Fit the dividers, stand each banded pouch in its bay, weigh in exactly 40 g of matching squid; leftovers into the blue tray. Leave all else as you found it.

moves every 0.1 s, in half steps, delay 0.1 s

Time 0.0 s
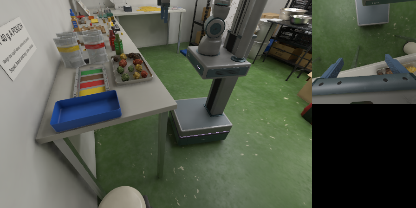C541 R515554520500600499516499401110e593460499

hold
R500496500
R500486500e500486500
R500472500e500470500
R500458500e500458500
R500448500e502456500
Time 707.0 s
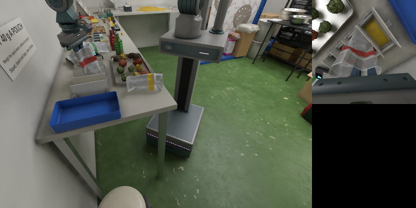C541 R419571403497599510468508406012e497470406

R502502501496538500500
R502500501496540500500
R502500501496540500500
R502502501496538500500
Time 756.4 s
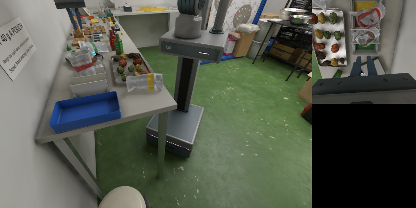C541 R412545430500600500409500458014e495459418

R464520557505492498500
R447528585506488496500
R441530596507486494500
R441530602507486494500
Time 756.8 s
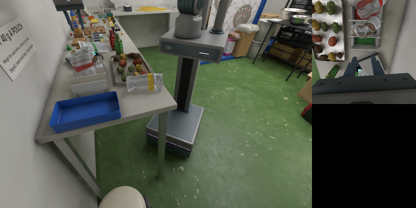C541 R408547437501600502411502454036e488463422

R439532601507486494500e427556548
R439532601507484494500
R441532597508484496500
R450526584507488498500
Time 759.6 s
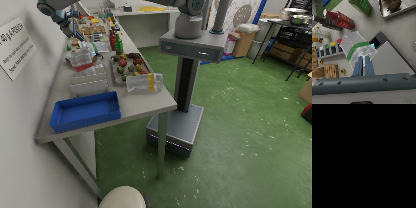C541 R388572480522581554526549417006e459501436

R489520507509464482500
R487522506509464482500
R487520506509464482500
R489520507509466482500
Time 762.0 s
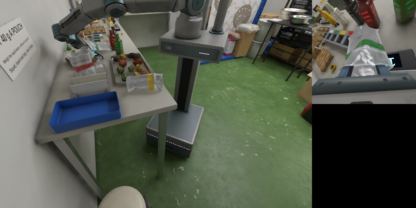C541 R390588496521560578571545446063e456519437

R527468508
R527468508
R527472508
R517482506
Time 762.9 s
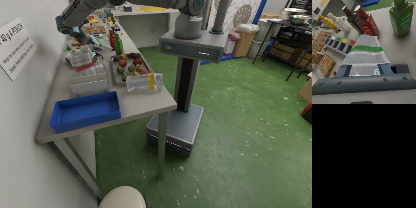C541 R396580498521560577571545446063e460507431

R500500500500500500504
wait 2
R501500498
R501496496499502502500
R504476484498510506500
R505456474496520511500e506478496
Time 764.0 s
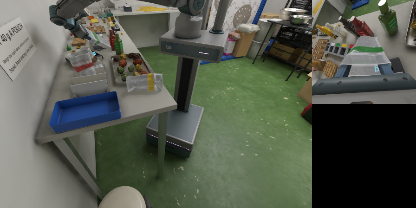C541 R398570492527565571557549434064e462501430

R506470472493532519500
R507474475493534519500
R507476475493536519500
R507474475492536521500
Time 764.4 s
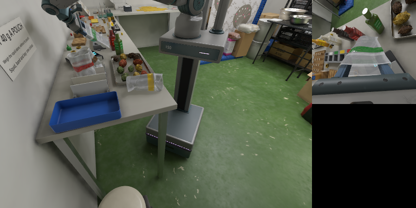C541 R399564486533572561534552421064e462496432

R507476475492534521500
R506476472493534519500
R506476472493534519500
R504476472492534521500
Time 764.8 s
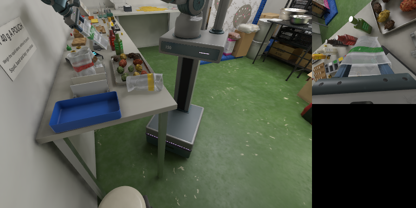C541 R400559480536580549505550414064e463491434

R504478472492534521500
R505480470493534519500
R505482470493534519500
R505482468492534521500
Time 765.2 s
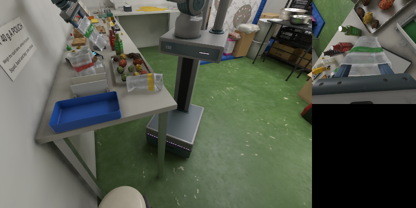C541 R401554475534587536477545414064e465486435

R507482464492534521500e518474485
R507484458492536521500
R507490452493534519500
R507492452492534521500
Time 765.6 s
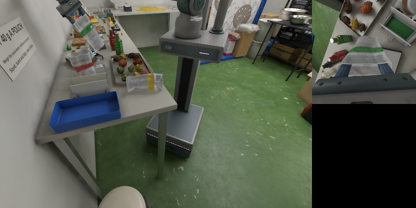C541 R402551467529593523451535420064e469480432

R508494450492534521500
R508494450492534521500
R509496448493534519500
R508496450493534519500
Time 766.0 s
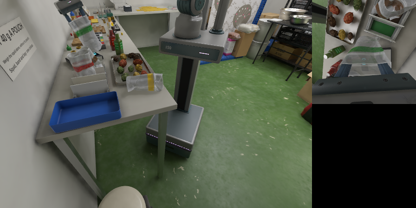C541 R404550457519597513429523434064e475474427

R508496450491534520500
R508496450491534520500
R507496452493534519500
R506496455494530517500
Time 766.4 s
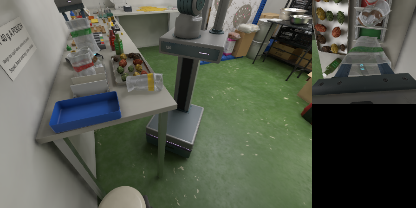C541 R405549447508600503412508452064e482468422

R504496472496520511500
hold
hold
hold
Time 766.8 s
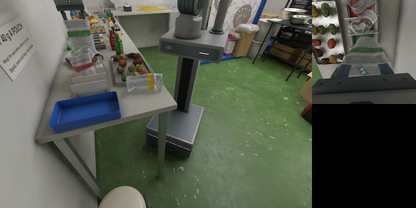C541 R406548441500600500406500466064e488465419

hold
hold
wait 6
R501500498
hold
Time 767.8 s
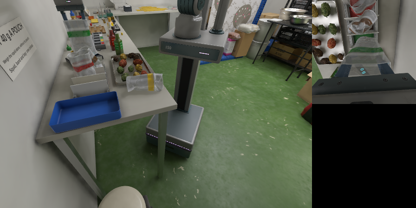C541 R406548441500600500406500466064e488465419

hold
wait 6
R499500502
hold
hold
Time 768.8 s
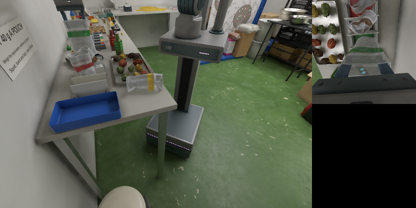C541 R406548441500600500406500466064e488465419

hold
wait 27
R503504499500510500500e502508490
R505510498500522500500
R507512498500530500500
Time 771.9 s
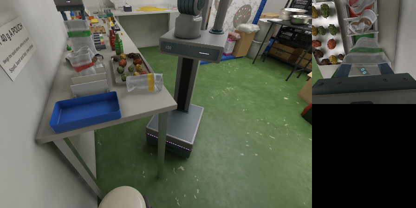C541 R406549441500600500405500470065e488466418

R506510496500530500500
R507510498500530500500
R505512498500528500500
R504508500500518500500
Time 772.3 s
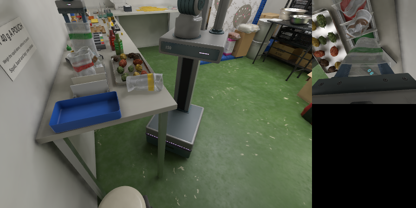C541 R407551440500600500401500488065e488468416

hold
hold
hold
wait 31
R514498503494500515500
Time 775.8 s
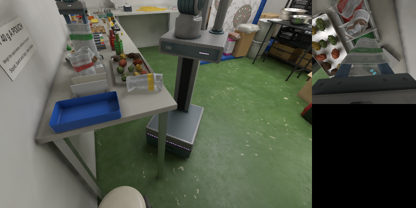C541 R408552440500600500400500496065e488468415

R528494504490500528500
R541490504487500536500
R538492506487500536500
R526508505491500524500e544458514
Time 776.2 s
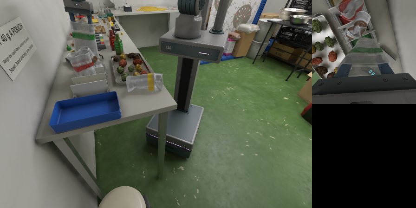C541 R413551441484599494401484496065e497459415

R513520505495500513500
R504528501
R499530502
R496530500501500496500
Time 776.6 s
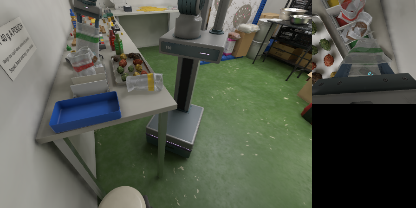C541 R417554442473596490404472497065e502454418

R491528497503500492500
R482522491506500485500
R477514492508500479500
R474510490508500477500
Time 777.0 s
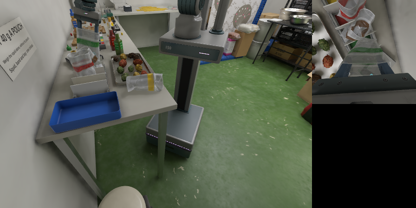C541 R415559441478597492403477497065e498459416

R476510491508500477500
R476510491508500477500
R476508491508500477500
R485506494506500485500
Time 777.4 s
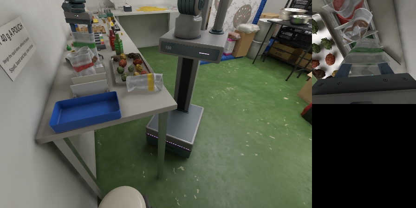C541 R410561439492600497400491496065e489469413

R494502500
hold
R501498498
hold
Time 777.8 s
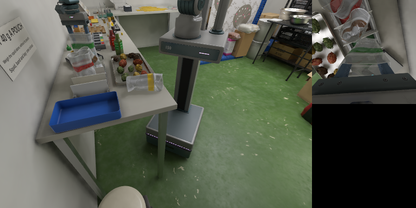C541 R407562438500600500400500496065e486473413

R501502498
R503514499
R503528499
R501536496
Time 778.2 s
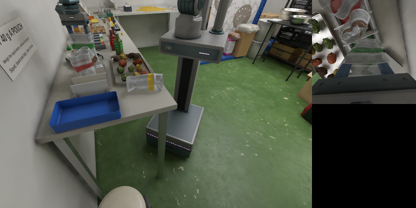C541 R407562438500600500400500496065e486473413

R501534496
R501520498
R500508500
hold
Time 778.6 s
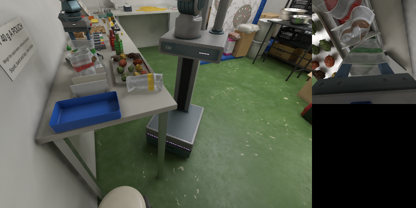C541 R408569437500600500400500496065e484476412

R500500500500500500490
R500500500500500500490
R500500500500500500490
R500500500500500500490
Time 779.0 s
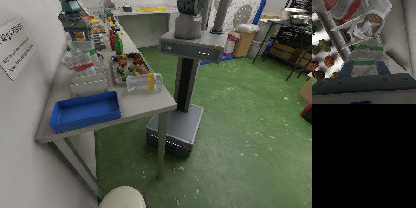C541 R408569437500600500400500496055e484476412

R500498500500500500490
R500498500500500500470
hold
hold
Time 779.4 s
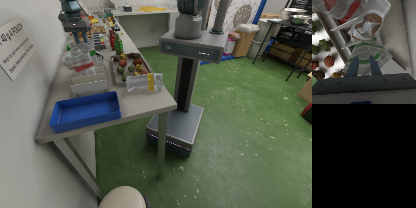C541 R408569437500600500400500496015e484476412

hold
hold
R502470501
R502436501e517476500
R502410501
